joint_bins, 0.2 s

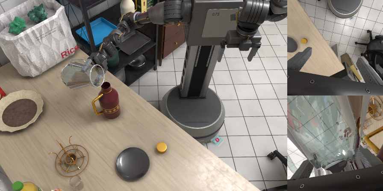R joints -48 37 55 121 -7 -12 -12, 353 -690 292, 93 -38 -2, 11 31 -94, 94. L joints 154 -13 -129 82 -35 68 -162, 454 -57 502, 0 0 -100, 0 100 0, 110. Torso joints 710. Camera 1117 -414 1151, -60 -1 -80, 1 100 -1

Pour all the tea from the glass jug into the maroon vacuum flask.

128 127 127 132 130 124 115 195 128 128 128 128 128 128 128 255 128
